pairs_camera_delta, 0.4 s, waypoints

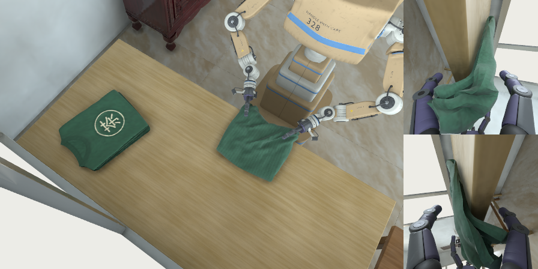R 217 -85 1496, -14 97 -18, 14 20 97, 113, tips 0 -66 147, 0 64 148. L 386 22 1451, -86 52 1, -12 -19 -97, 113, tips 0 65 147, 0 -64 148. Base. Camera 2117, 1 -39 -92

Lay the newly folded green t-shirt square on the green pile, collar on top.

R: position x=+7 y=-14 z=-7 rotation rx=+0.0 ry=+0.0 rz=+0.0 grip=-26 thumb thumb_x=+0 thumb_y=+10 thumb_z=+0 index index_x=+0 index_y=-13 index_z=+0 | L: position x=+7 y=-13 z=-7 rotation rx=+0.0 ry=+0.2 rz=+0.0 grip=-26 thumb thumb_x=+0 thumb_y=-9 thumb_z=+0 index index_x=+0 index_y=+13 index_z=+0 | base forward=+0 left=+0 turn_left=+0.0
